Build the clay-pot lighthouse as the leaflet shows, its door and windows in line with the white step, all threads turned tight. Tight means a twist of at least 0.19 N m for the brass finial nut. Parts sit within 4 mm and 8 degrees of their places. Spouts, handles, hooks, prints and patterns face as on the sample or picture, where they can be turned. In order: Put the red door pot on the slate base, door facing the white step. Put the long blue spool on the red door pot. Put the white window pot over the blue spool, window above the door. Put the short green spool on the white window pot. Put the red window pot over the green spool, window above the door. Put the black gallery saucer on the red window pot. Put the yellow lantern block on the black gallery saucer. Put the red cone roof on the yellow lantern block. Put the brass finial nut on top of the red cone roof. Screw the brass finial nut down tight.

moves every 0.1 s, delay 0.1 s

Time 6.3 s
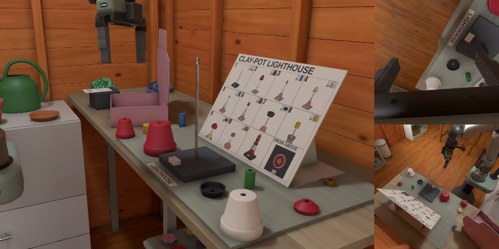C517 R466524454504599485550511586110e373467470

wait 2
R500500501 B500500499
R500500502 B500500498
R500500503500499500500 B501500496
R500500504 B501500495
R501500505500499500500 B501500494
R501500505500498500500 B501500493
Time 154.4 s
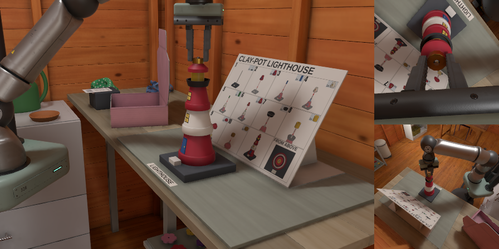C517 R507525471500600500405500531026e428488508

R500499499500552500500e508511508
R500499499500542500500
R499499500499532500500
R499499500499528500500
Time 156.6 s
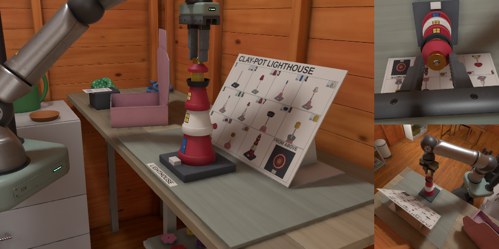C517 R507525470500600500443500582035e431492512

R501500500500458500500
R500500500500474500500
hold
hold
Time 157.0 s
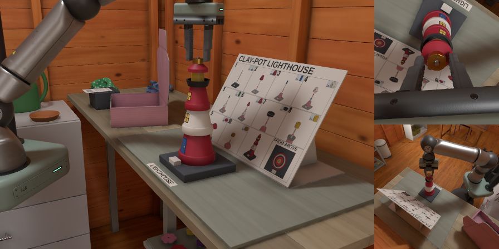C517 R507525470500600500411500546035e429490509

R500500500500500500465
hold
hold
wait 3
R500500500500509500500
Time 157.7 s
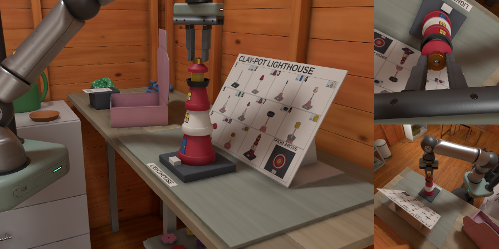C517 R507525470500600500411500546026e429489509

R500500500500518500500
R500500500500521500500
R500500500500521500500
R500500500500521500500
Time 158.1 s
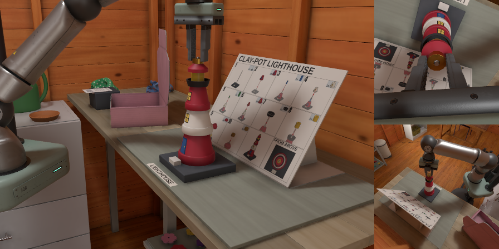C517 R507525470500600500423500564026e430490510

R500500500500520500500
R500500500500513500500
hold
hold
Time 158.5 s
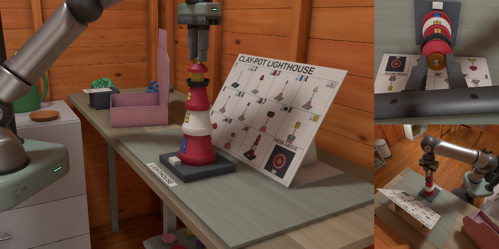C517 R507525470500600500442500581026e430491511

R500500500500500500512
hold
hold
hold
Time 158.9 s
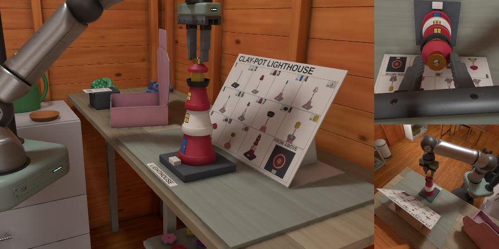C517 R507525470500600500443500582038e431491511

hold
hold
R500500500500500500462
hold
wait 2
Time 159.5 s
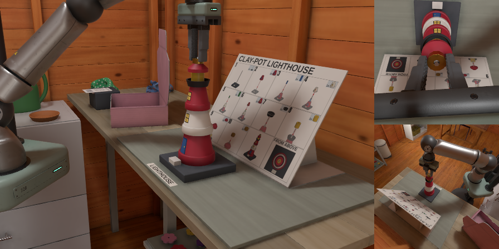C517 R507525470500600500443500582026e431491511

R500500500500505500500
R500500500500513500500e505505504
R500500500500518500500
R500500500499520500500
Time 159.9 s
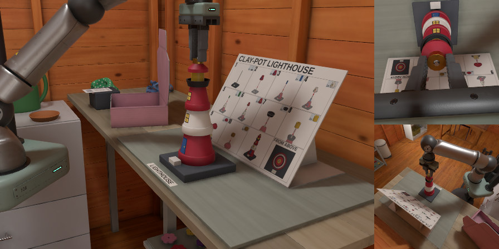C517 R507525470500600500453500589026e431492512

R500500500500520500500
R500500500500520500500
R500500500500516500500
hold
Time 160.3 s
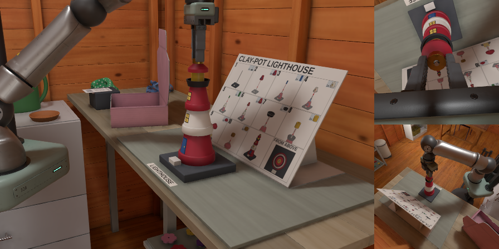C517 R507525470500600500481500598026e432494513

hold
hold
R500500500500501500512
hold
hold
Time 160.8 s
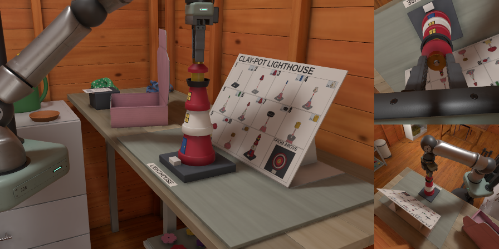C517 R507525470500600500484500599037e433494513

hold
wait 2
R500500500500500500462
hold
hold
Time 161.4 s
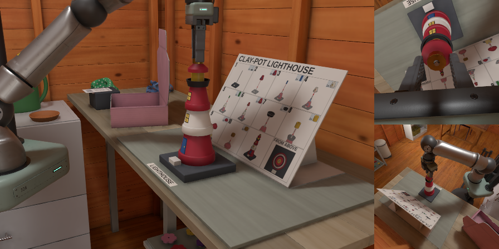C517 R507525470500600500485500599026e433494513

hold
R500500500500506500500
R500500500500517500500
R500500500500525500500
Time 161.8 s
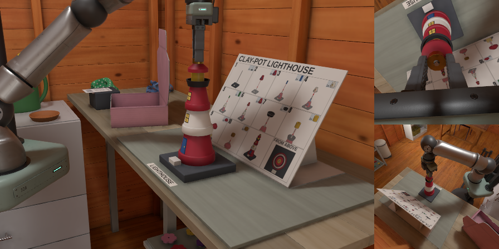C517 R507525470500600500491500600026e433494513

R500500500500527500500
R500500500500521500500e506507503
hold
hold
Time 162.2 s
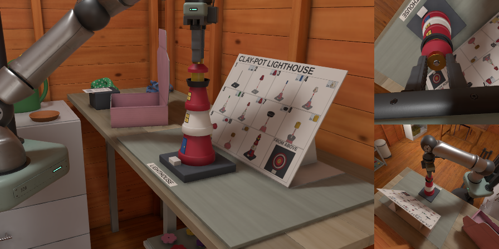C517 R507525471500600500524500597026e434497515

hold
R500500500500501500512
hold
hold
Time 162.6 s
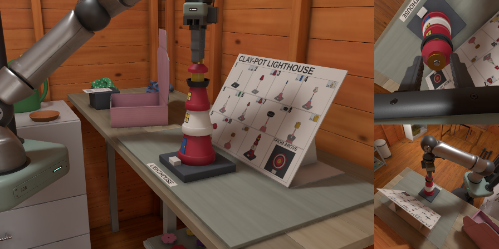C517 R507525471500600500524500597038e435497515

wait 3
R500501500500500500462
R500502500500501500500
R500501500499505500500
R500501500500509501500
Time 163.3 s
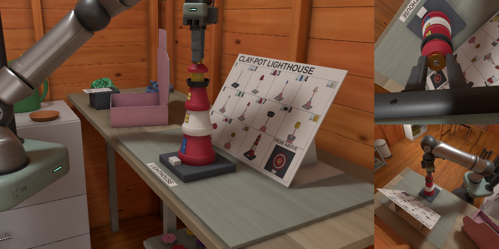C517 R507525471500600500525500597026e435497515

R500501500500510501500
R500501500500510500500
R500501500500507500500
hold
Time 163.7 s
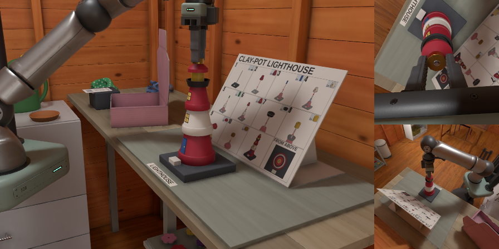C517 R507525471500600500537500593026e435498515

hold
R500501500500502500512
hold
hold
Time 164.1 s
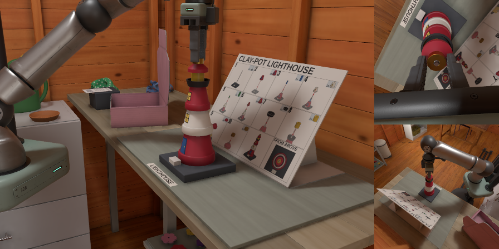C517 R507525470500600500539500592038e435498515

hold
hold
hold
R500493500500500500512
R500485500500500500527
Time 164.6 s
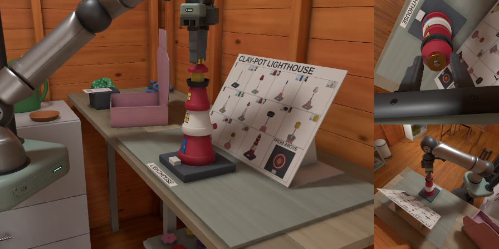C517 R507525471500600500540500592038e435498515

R498474500
R494467500500499500515
R482469501
R470477503500500500515
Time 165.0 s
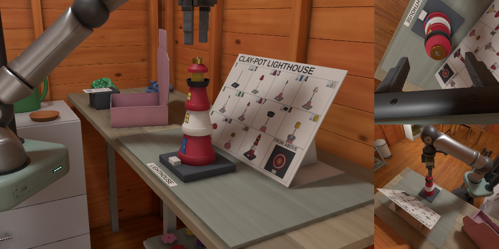C517 R506514471500600500540500592080e435495510

R461485504e473486522
R459491503500500500515e471488526
R468496503e476491519
R480498502
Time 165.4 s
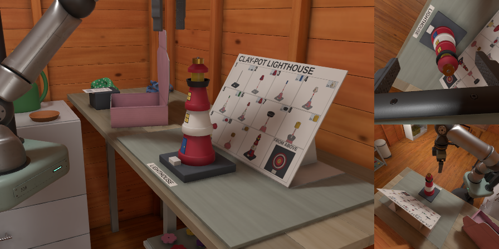C517 R488507472500600500539500592110e423488518

R492500501
hold
R500500500
hold
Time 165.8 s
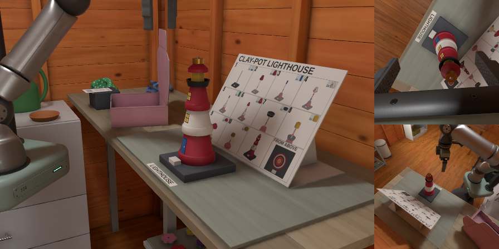C517 R485506473500600500539500592110e419487521

hold
hold
hold
hold
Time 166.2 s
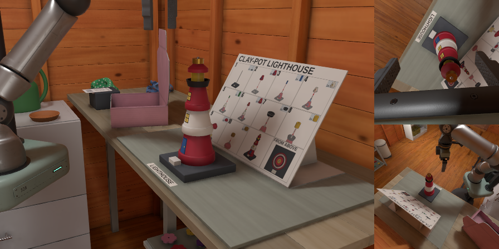C517 R485506473500600500539500592110e419487520

hold
hold
hold
hold
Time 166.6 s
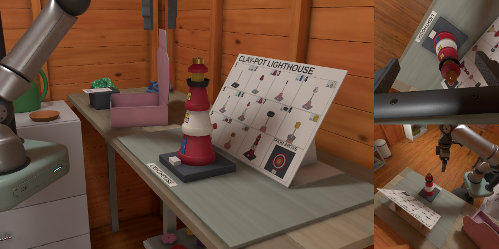C517 R485506473500600500539500592110e419487520

done
